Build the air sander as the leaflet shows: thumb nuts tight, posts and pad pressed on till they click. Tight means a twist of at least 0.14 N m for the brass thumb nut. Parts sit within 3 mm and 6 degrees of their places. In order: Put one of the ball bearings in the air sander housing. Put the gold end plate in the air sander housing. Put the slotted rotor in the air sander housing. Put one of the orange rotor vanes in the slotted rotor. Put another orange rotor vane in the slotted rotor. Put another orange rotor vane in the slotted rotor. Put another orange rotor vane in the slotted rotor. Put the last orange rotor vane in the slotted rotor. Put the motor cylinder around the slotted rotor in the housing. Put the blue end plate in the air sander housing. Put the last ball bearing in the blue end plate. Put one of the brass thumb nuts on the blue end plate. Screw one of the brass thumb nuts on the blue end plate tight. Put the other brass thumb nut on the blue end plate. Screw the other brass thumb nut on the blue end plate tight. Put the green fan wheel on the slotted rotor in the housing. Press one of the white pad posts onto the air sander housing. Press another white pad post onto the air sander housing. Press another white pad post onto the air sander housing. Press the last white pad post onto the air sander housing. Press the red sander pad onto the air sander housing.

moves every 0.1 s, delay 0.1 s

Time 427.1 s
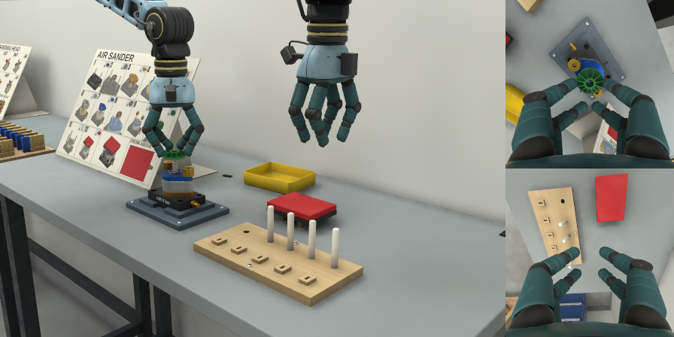C517 R526549451499600499575501566026t518479631i519521631m481521631r481479631e507465383 L462566494500600498401500488033t519525631i519475631m481490627r481510628e404481535

hold
L498500500
hold
L498501500
L498502500
L498503500
L498505500
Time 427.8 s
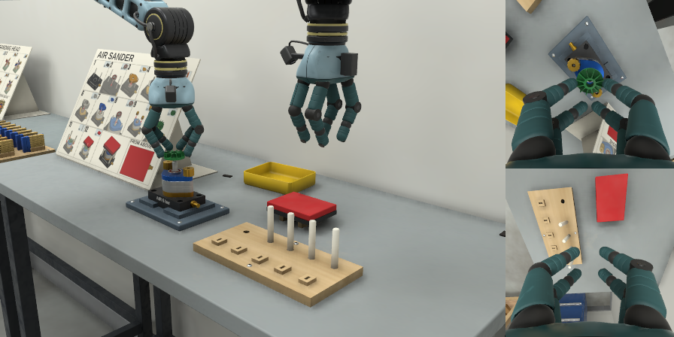C517 R526549451499600499575501566026t518479631i519521631m481521631r481479631e507465383 L462567494500600498401499488033t519525631i519475631m481490627r481510628e403481535

L498506500
L498507500
L499507500
L499507500
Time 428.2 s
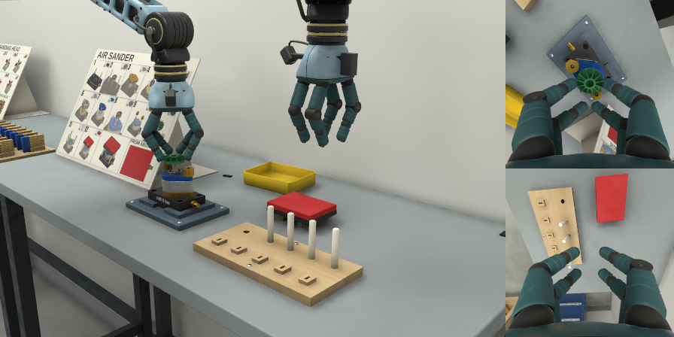C517 R526549451499600499575501566026t518479631i519521631m481521631r481479631e507465383 L462569494500600498401499488033t519525631i519475631m481490627r481510628e404482534

L498507500
L498507500
L498506500
L499505500
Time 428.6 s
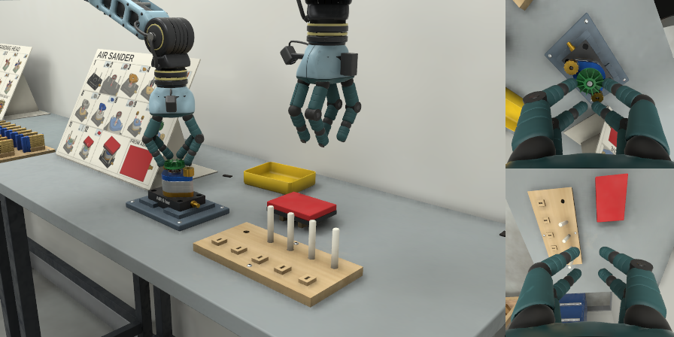C517 R526549451499600499575501566026t518479631i519521631m481521631r481479631e507465383 L462571494500600498401499488033t519525631i519475631m481490627r481510627e404483534

L499499500
hold
hold
hold
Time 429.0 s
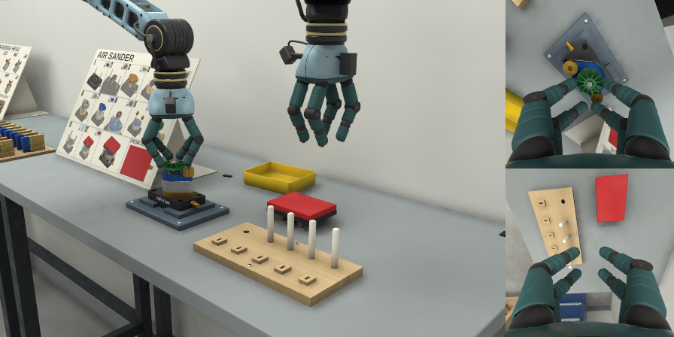C517 R526549451499600499575501566026t518479631i519521631m481521631r481479631e507465383 L462571494500600498401499488033t519525631i519475631m481490627r481510627e404483534

hold
hold
hold
L499500499
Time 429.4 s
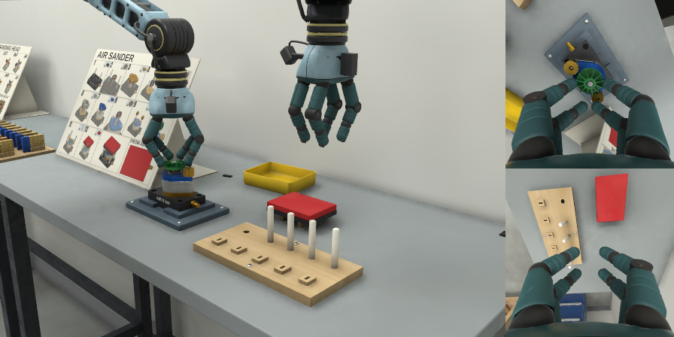C517 R526549451499600499575501566026t518479631i519521631m481521631r481479631e507465383 L462571494500600498401500488033t519525631i519475631m481490627r481510627e404483534

hold
L499500500
L499500501
L498500501
L497500501
L497500500
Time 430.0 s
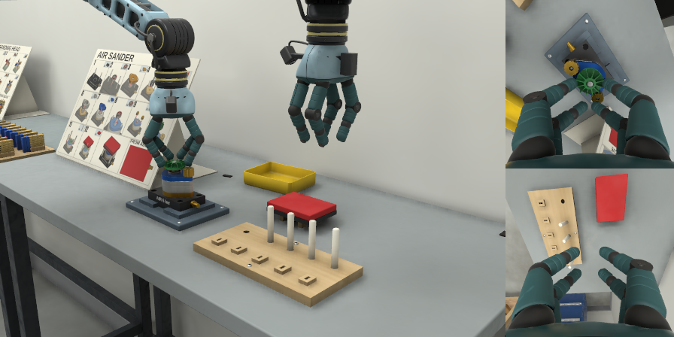C517 R526549451499600499575501566026t518479631i519521631m481521631r481479631e507465383 L462571494500600498401499488033t519525631i519475631m481490627r481510627e404483534

L498500499
L499500499
L499501499
L499502500499500500500
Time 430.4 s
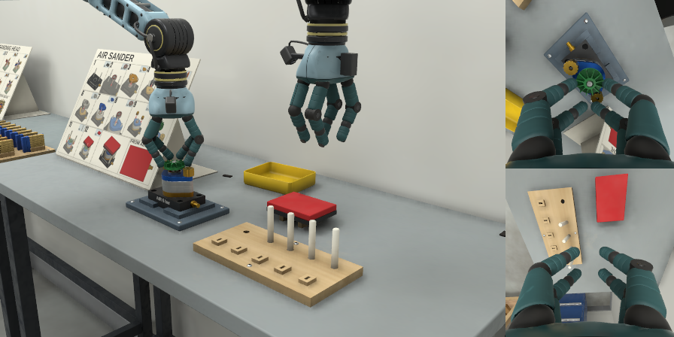C517 R526549451499600499575501566026t518479631i519521631m481521631r481479631e507465383 L462571494500600498401499488033t519525631i519475631m481490627r481510627e404483534

L498503500
L499504500
L499504500
L499500500
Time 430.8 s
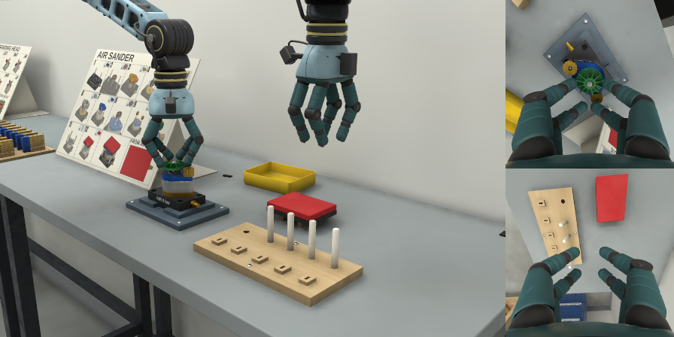C517 R526549451500600499575501566026t518479631i519521631m481521631r481479631e507465383 L462571494499600497401499488033t519525631i519475631m481490627r481509626e404483533

hold
Li499517495r500503502
hold
hold
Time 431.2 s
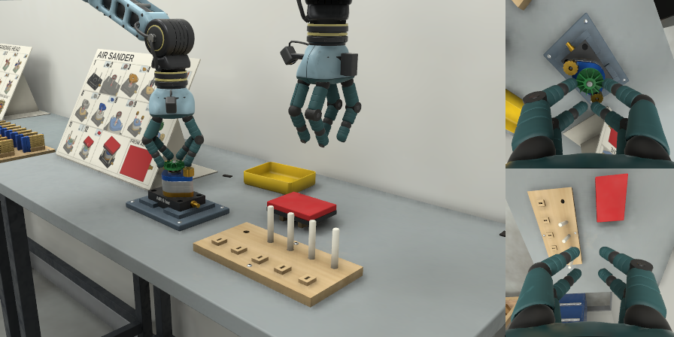C517 R526549451499600499575501566026t518479631i519521631m481521631r481479631e507465383 L462571494499600497401499488033t519525631i519475631m481490627r481510627e404483534

hold
hold
L499500500
L499499500
L498499500
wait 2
L498500499
hold
L499501500
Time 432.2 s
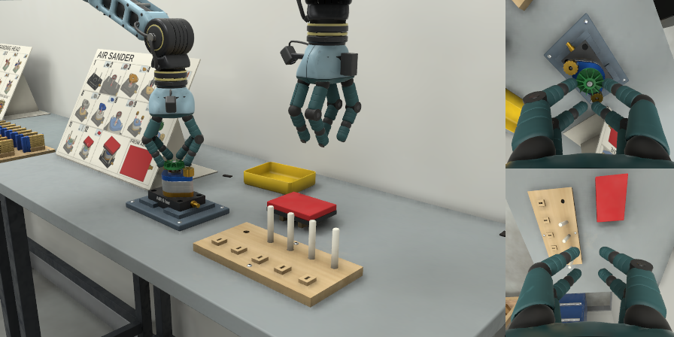C517 R526549451499600499575501566026t518479631i519521631m481521631r481479631e507465383 L462571494500600497401499488033t519525631i519475631m481490627r481510627e404483534

hold
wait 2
L499502500
L499503500
L499504500
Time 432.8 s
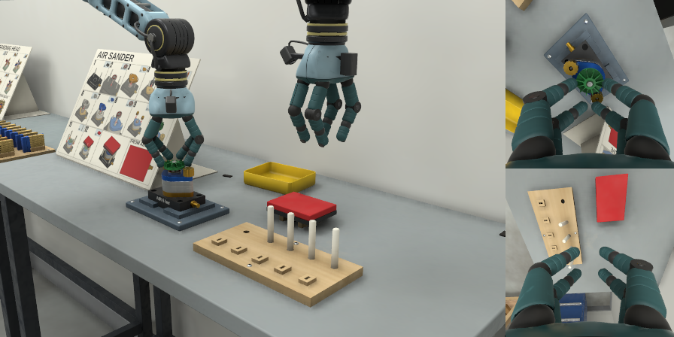C517 R526549451499600499575501566026t518479631i519521631m481521631r481479631e507465383 L462571494499600497401499488033t519525631i519475631m481490627r481510627e404483534

hold
L499500500
hold
hold
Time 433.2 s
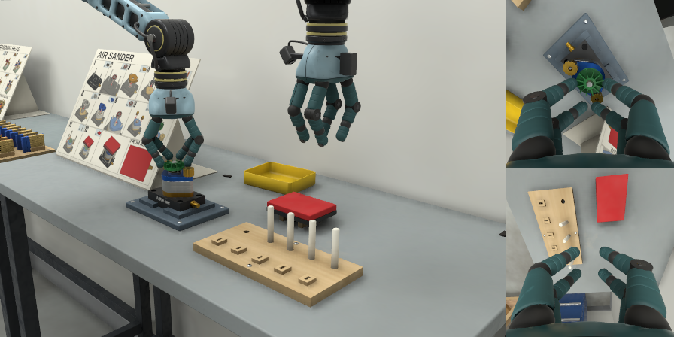C517 R526549451499600499575501566026t518479631i519521631m481521631r481479631e507465383 L462571494499600497401499488033t519525631i519475631m481490627r481510627e404483533

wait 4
L498500500
L498499500
L498499499
L499499499
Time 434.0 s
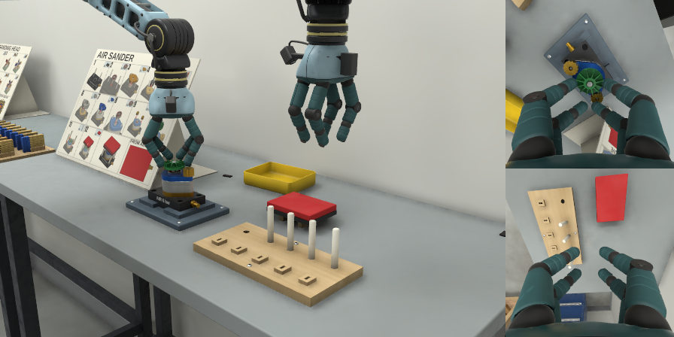C517 R526549451499600499575501566026t518479631i519521631m481521631r481479631e507465383 L462571494500600497401499488033t519525631i519475631m481490627r481510627e404483534

L500500500
L500500501
L499500502i499517495r500499500
L498500502
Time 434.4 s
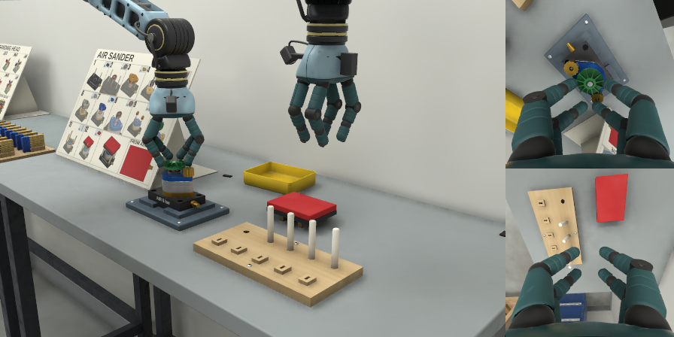C517 R526549451499600499575501566026t518479631i519521631m481521631r481479631e507465383 L462571494500600497401499488033t519525631i519475631m481490627r481511627e404483534

L497500501
L497501499
L498501499
L499502500501500499500
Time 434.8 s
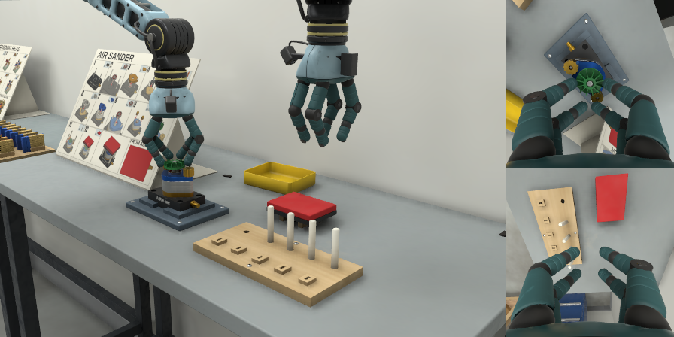C517 R526549451499600499575501566026t518479631i519521631m481521631r481479631e507465383 L462571494500600497401499488033t519525631i519475631m481490627r481510627e403483534

L500503500
L500504500
hold
L499500500
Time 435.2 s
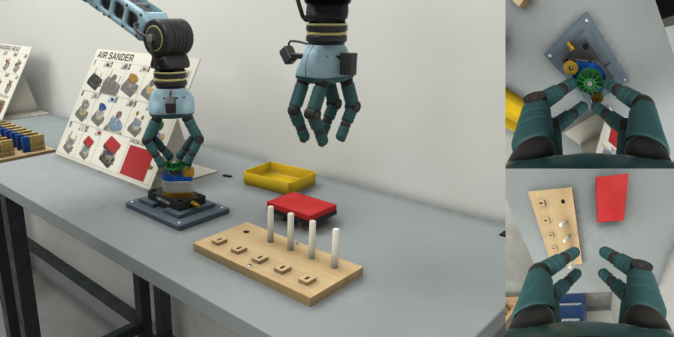C517 R526549451500600499575501566026t518479631i519521631m481521631r481479631e507465383 L462571494500600498401500488033t519525631i519475631m481490627r481510627e404483533

Li499517495r500501501
hold
L499500500
hold
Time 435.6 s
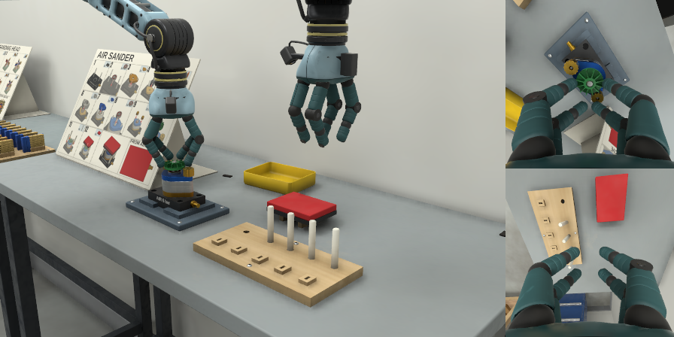C517 R526549451499600499575501566026t518479631i519521631m481521631r481479631e507465383 L462571494500600498401500488033t519525631i519475631m481490627r481511627e404483534

hold
L498494500
L499488500
L499485500
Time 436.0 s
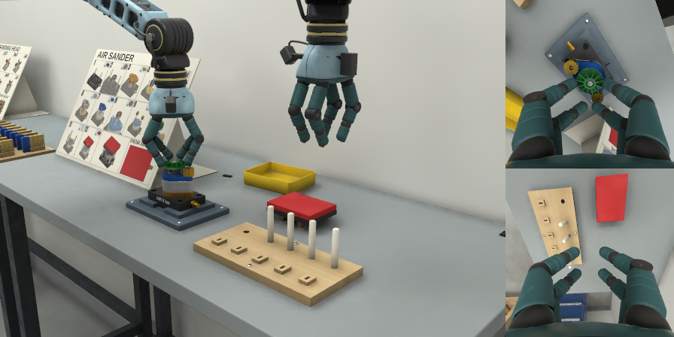C517 R526549451499600499575501566026t518479631i519521631m481521631r481479631e507465383 L462570494500600498401500488033t519525631i519475631m481490627r481511627e404482534

L499485500
L498490500
hold
L498498500
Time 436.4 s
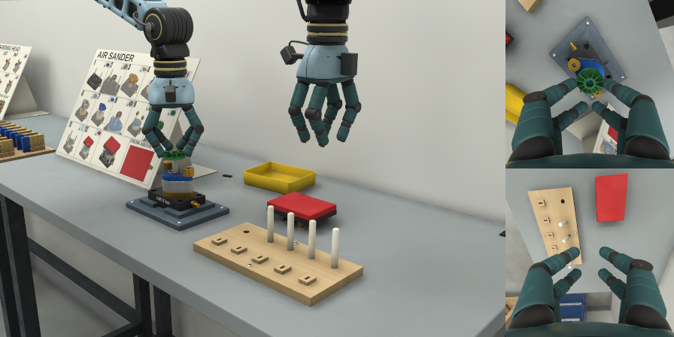C517 R526549451499600499575501566026t518479631i519521631m481521631r481479631e507465383 L462566494500600498401500488033t519525631i519475631m481490627r481511627e403481535

hold
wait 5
L498501499499500501500
hold
L499502499
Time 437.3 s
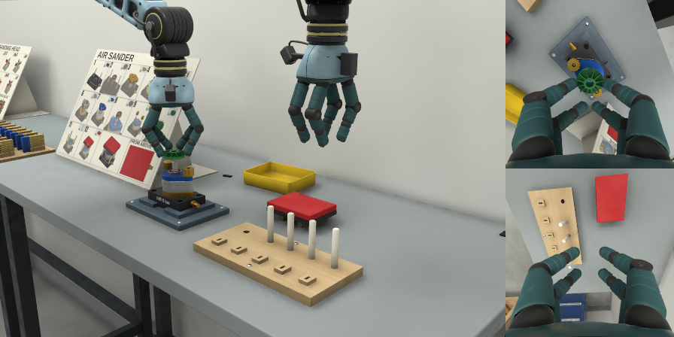C517 R526549451499600499575501566026t518479631i519521631m481521631r481479631e507465383 L462566494500600497401499488033t519525631i519475631m481490627r481511627e403481535

L499503499
L499505499
L498506499
L498506500
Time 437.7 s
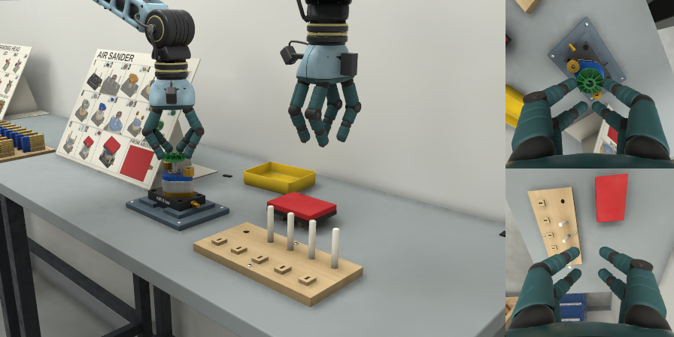C517 R526549451499600499575501566026t518479631i519521631m481521631r481479631e507465383 L462568494499600497401499488033t519525631i519475631m481490627r481511627e404482534

L498507500
L498507501
L498508500
L499507500
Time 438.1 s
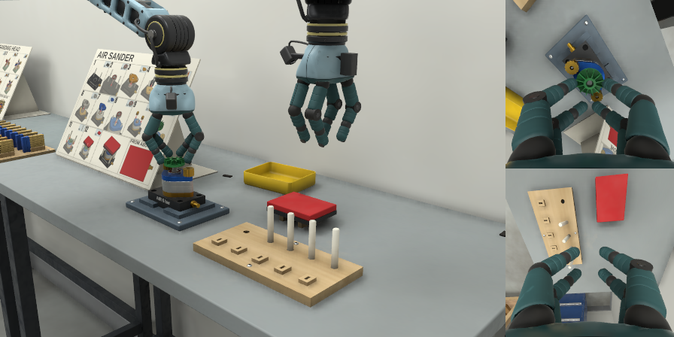C517 R526549451499600499575501566026t518479631i519521631m481521631r481479631e507465383 L462570494499600497401499488033t519525631i519475631m481490627r481511627e404483534

L499506499
L499505500
L499499500
hold
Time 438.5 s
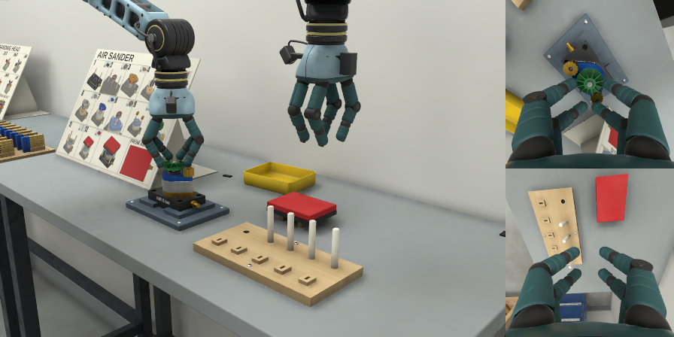C517 R526549451500600499575501566026t518479631i519521631m481521631r481479631e507465383 L462571494499600497401499488033t519525631i519475631m481490627r481510627e404483533

hold
hold
hold
hold
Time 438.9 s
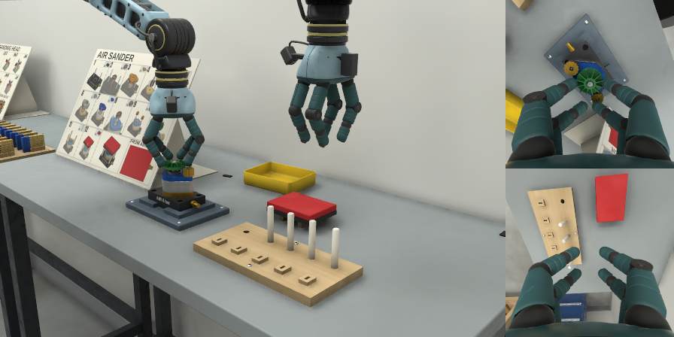C517 R526549451499600499575501566026t518479631i519521631m481521631r481479631e507465383 L462571494499600497401499488033t519525631i519475631m481490627r481511627e404483534

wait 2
L498500501
L498500500
hold
L498500498
hold
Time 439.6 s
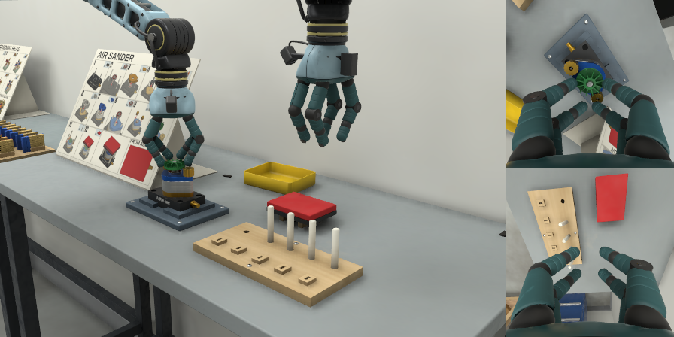C517 R526549451499600499575501566026t518479631i519521631m481521631r481479631e507465383 L462571494499600497401499488033t519525631i519475631m481490627r481511627e404483534

L500500499
hold
L499500501
L499501501
L498502500500500499500
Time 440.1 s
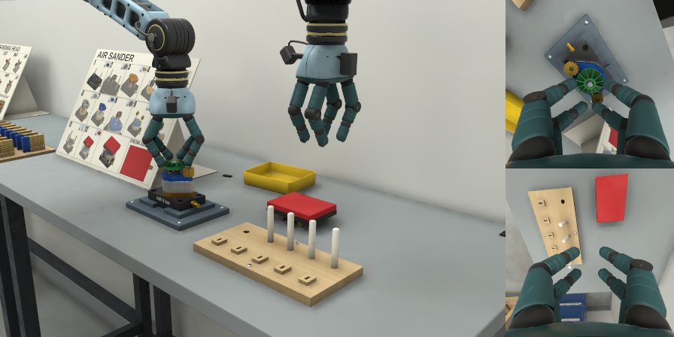C517 R526549451499600499575501566026t518479631i519521631m481521631r481479631e507465383 L462571494499600497401499488033t519525631i519475631m481490627r481511627e404483533

L498503500
L498504500
L499505500
L499500500
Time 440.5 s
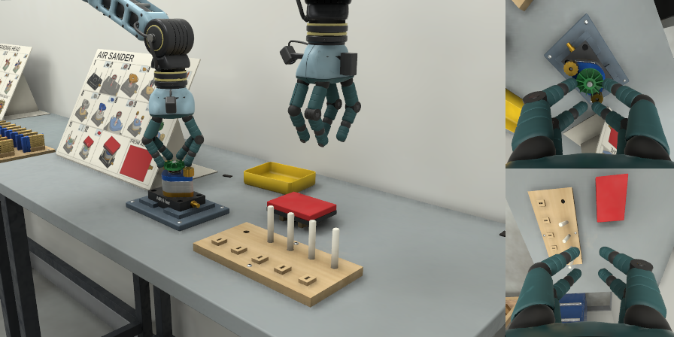C517 R526549451500600499575501566026t518479631i519521631m481521631r481479631e507465383 L462571494500600497401500488033t519525631i519475631m481490627r481510626e404483533

hold
hold
hold
hold
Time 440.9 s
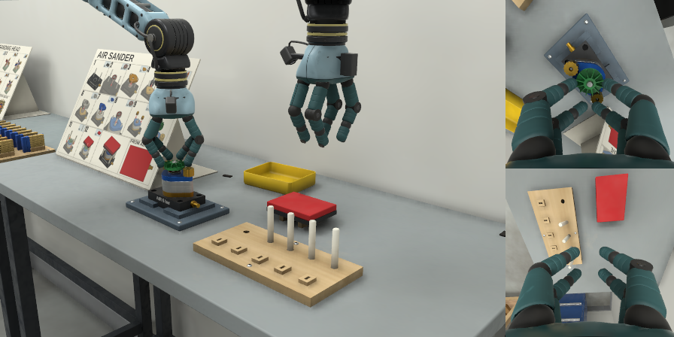C517 R526549451499600499575501566026t518479631i519521631m481521631r481479631e507465383 L462571494500600497401499488033t519525631i519475631m481490627r481511627e404483534

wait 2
L498500500
hold
L498499499
L499499499
hold
L499500500
hold
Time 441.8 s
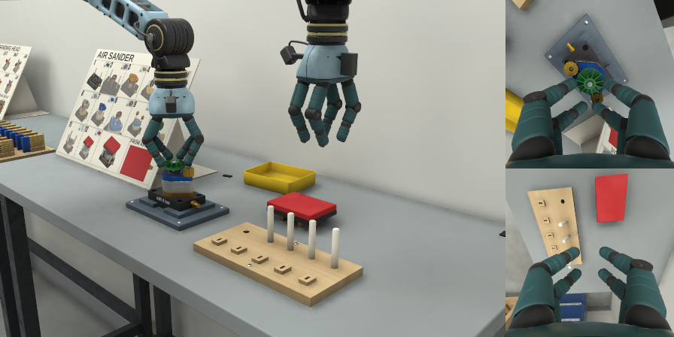C517 R526549451499600499575501566026t518479631i519521631m481521631r481479631e507465383 L462571494500600497401500488033t519525631i519475631m481490627r481511627e404483534

hold
L498500500
hold
L498501500
L499502500
L499503500
L499504500
hold
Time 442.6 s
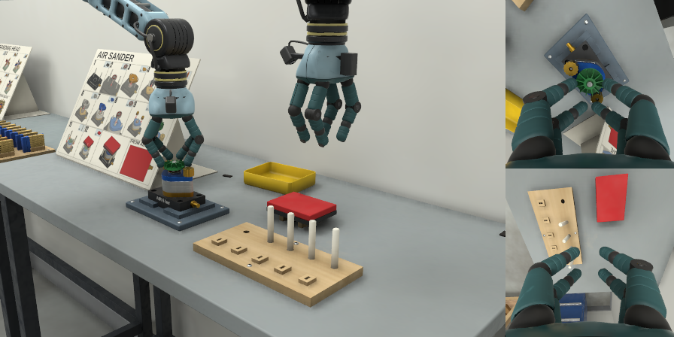C517 R526549451500600499575501566026t518479631i519521631m481521631r481479631e507465383 L462571494500600497401500488033t519525631i519475631m481490627r481510627e404483534

hold
L499500500
hold
hold
L499500500
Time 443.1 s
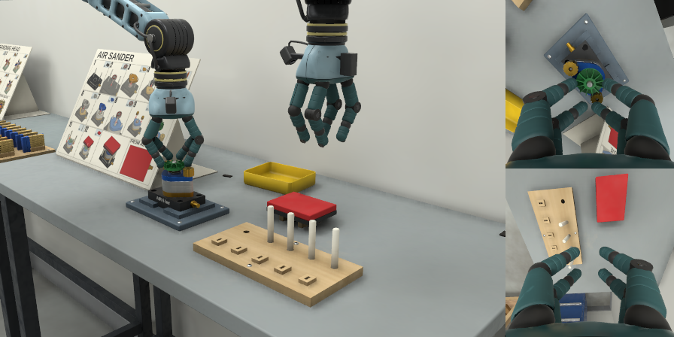C517 R526549451499600499575501566026t518479631i519521631m481521631r481479631e507465383 L462571494500600497401499488033t519525631i519475631m481490627r481511627e404483534

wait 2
L499500500
L500500499
L500499500
L500500501
L499500501
L497500501
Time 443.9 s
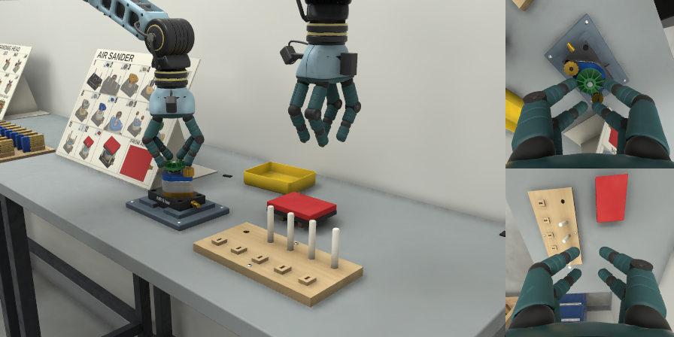C517 R526549451499600499575501566026t518479631i519521631m481521631r481479631e507465383 L462571494500600497401499488033t519525631i519475631m481490627r481511627e404483534

L497500500
L497500499
L499500498
L500500499
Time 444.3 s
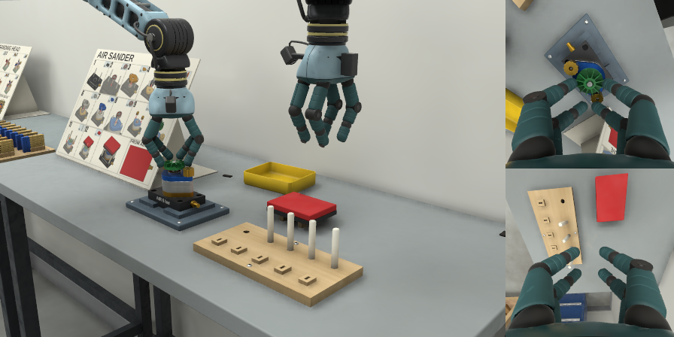C517 R526549451499600499575501566026t518479631i519521631m481521631r481479631e507465383 L462571494500600497401500488033t519525631i519475631m481490627r481510627e404483534

L500501499
L499502500
L499503500
L499504500
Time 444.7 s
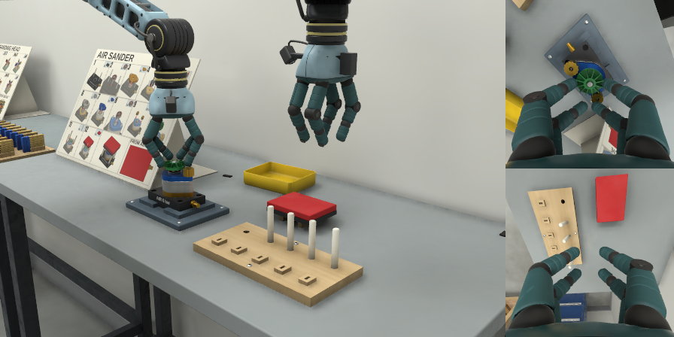C517 R526549451500600499575501566026t518479631i519521631m481521631r481479631e507465383 L462571494500600497401500488033t519525631i519475631m481490627r481510627e404483533

hold
L499500500i499517495r500502502
hold
hold
L499500500
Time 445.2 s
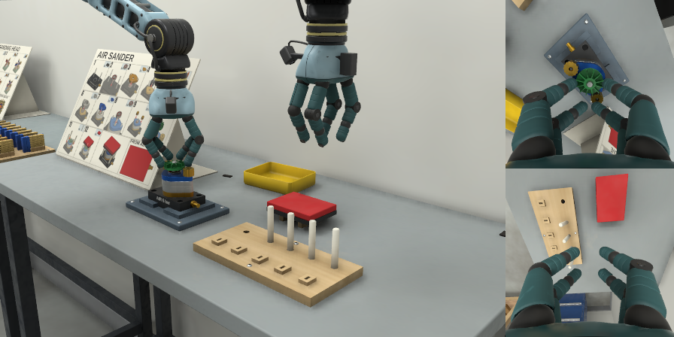C517 R526549451499600499575501566026t518479631i519521631m481521631r481479631e507465383 L462571494500600497401499488033t519525631i519475631m481490627r481511627e404483533

hold
hold
L499494500
L499489500
L499485500i499517495r500499499
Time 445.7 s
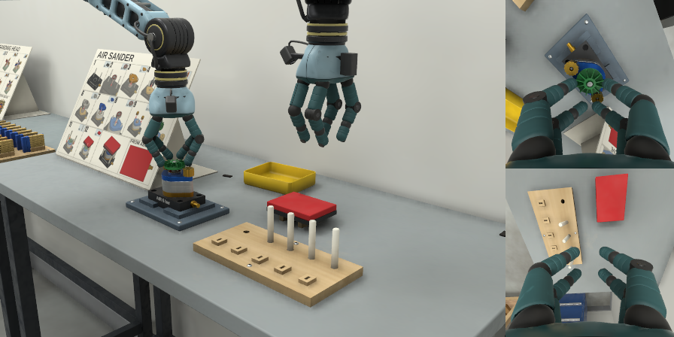C517 R526549451499600499575501566026t518479631i519521631m481521631r481479631e507465383 L462570494500600497401500488033t519525631i519475631m481490627r481512628e404483534

L498485500i499516495
L498489500i499516495
Li499517495
Li499517495
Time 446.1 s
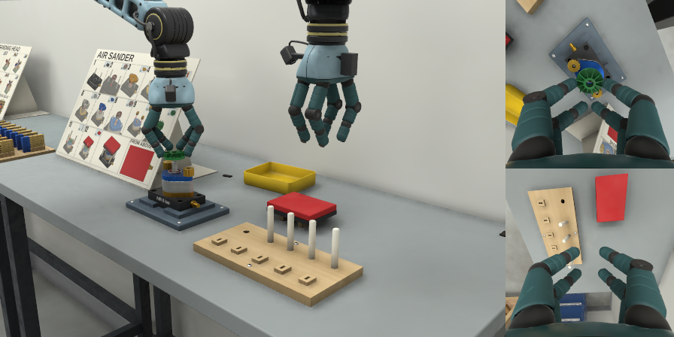C517 R526549451499600499575501566026t518479631i519521631m481521631r481479631e507465383 L462566494500600497401500488033t519525631i519475631m481490627r481510627e403481535

Li499517495
Li499517495
Li499517495
Li499517495
Li499517495
Li499517495
Li499517495
Li499517495
Li499517495
Li499517495
Li499517495
Li499517495
L499500500i499517495
L499501500i499517495
L499503500i499517495
L498504500i499517495
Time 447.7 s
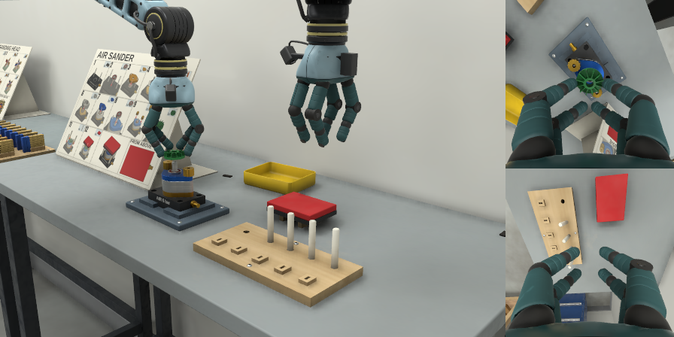C517 R526549451499600499575501566026t518479631i519521631m481521631r481479631e507465383 L462566494500600497401500488033t519525631i519475631m481490627r481510627e403481535

L498505500i499517495
L498506500500500499500i499517495
L498506500i499517495
L499507500i499517495
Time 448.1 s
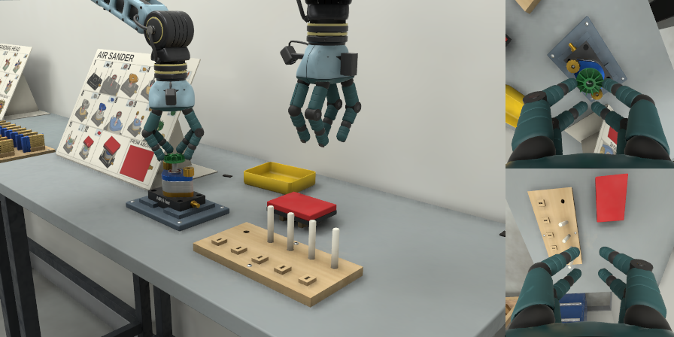C517 R526549451499600499575501566026t518479631i519521631m481521631r481479631e507465383 L462568494500600497401500488033t519525631i519475631m481490627r481510627e403482535

L499507500i499517495
L499507500i499517495
L499507500i499517495
L498507500i499517495
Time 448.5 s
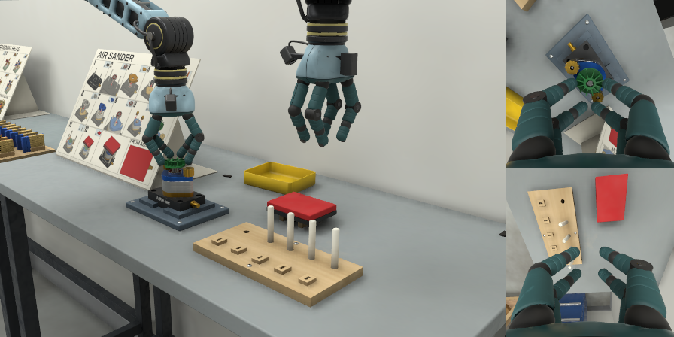C517 R526549451499600499575501566026t518479631i519521631m481521631r481479631e507465383 L462571494500600497401500488033t519525631i519475631m481490627r481510627e403483534

L498506500i499516495
L499499500i499517495r500502501
Li499517495r500503502
Li499517495
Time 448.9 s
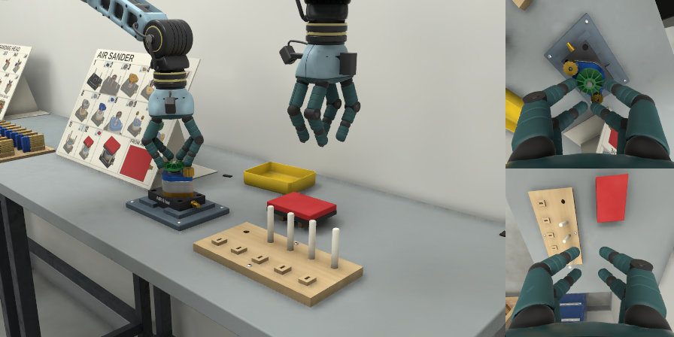C517 R526549451499600499575501566026t518479631i519521631m481521631r481479631e507465383 L462571494501600497401500488033t519525631i519475631m481490627r481510626e404483534

Li499517495r500502502
Li499517495r500501501
Li499517495
Li499517495
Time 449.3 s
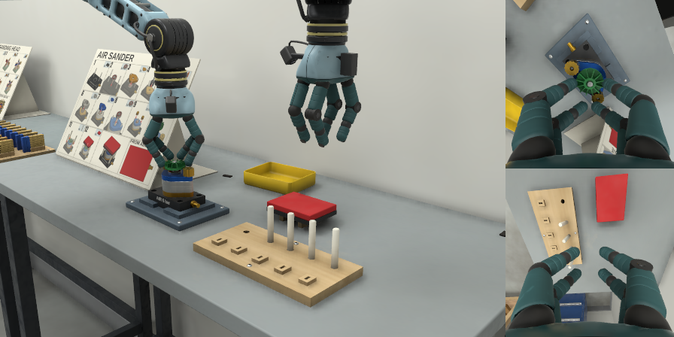C517 R526549451499600499575501566026t518479631i519521631m481521631r481479631e507465383 L462571494501600497401500488033t519525631i519475631m481490627r481510627e404483534

L498498500i499517495
L498496500500498500500i499517495
L497496499500491500500i498516495r500500501
L496496499500484500500i498516495r500499500
L495498499500480500500i498516495
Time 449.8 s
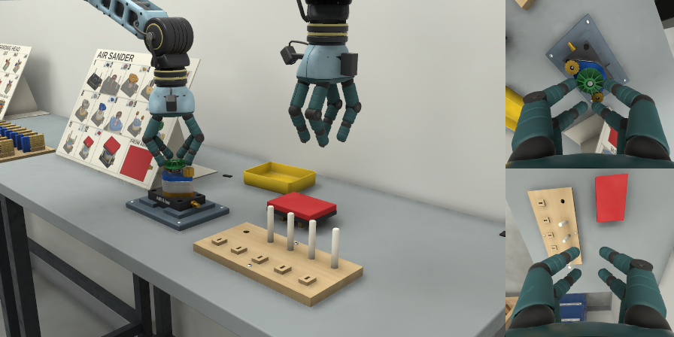C517 R526549451499600499575501566026t518479631i519521631m481521631r481479631e507465383 L462570494501600497401500484033t519525631i519475631m481490627r481511628e403483534

L495498499500478500500i498516495
L495499498500477500500i498517495
L495499498500477500500i498517495
L495500498500477500500i498516495
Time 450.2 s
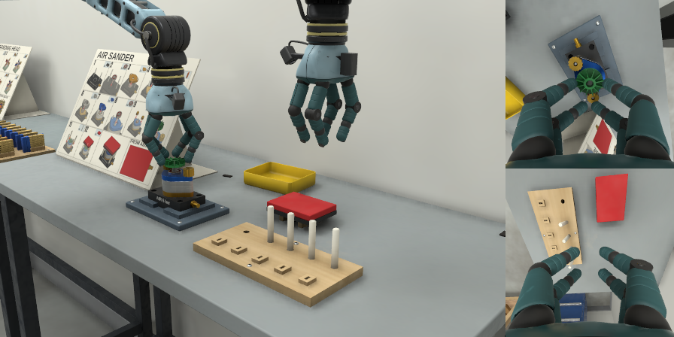C517 R526549451499600499575501566026t518479631i519521631m481521631r481479631e507465383 L461570494501600497408500460033t519525631i519475631m481490627r481510627e402484535

L495500498500477499500i498516495
L496500498500477499500i498516495
L496500497500477499500i498516495
L496500497500477500500i498516495
